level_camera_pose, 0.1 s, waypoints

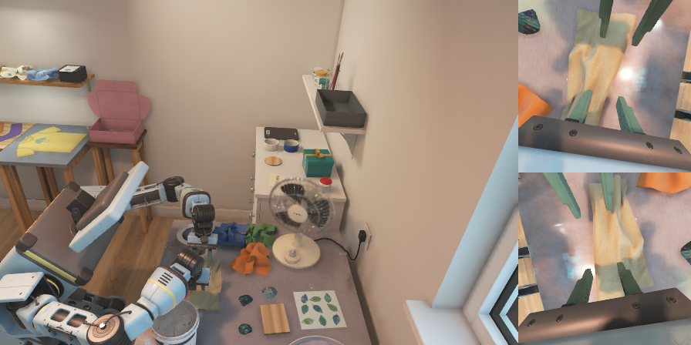R -169 1074 944, 1 94 35, 100 0 -4, 44. L -162 1076 1059, -1 94 -35, -100 0 4, 44. Base. Camera 1129, 3 52 86, 100 -6 0
R458769486501594535600500496044 L459769515499594465400500504044 B500500500

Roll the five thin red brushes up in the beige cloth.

R456765485512593535599488497044 L458765516509593465401511504045
